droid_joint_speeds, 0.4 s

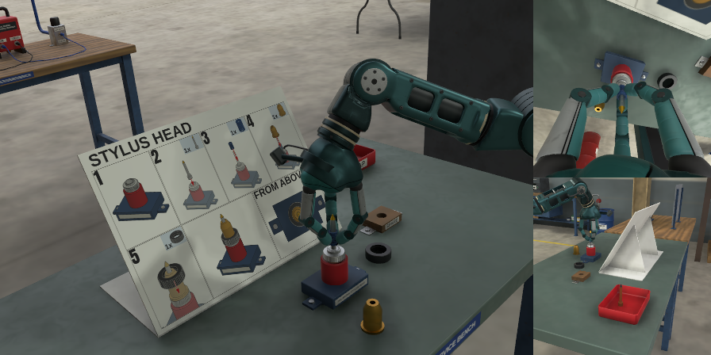R joints -42 41 73 21 -80 150, 475 401 966, 0 0 -100, -27 -96 0, 9, tips 0 -13 152, 11 6 151, -11 6 152. Torso joints 724. Camera -39 997 1448, 67 -60 -43, -69 -71 -8

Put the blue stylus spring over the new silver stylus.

[0.00, -0.01, -0.04, 0.00, 0.04, -0.02, 0.93, 0.000, -0.028, 0.013, 0.035, 0.016, 0.018, -0.035, 0.015, 0.018, 0.000]
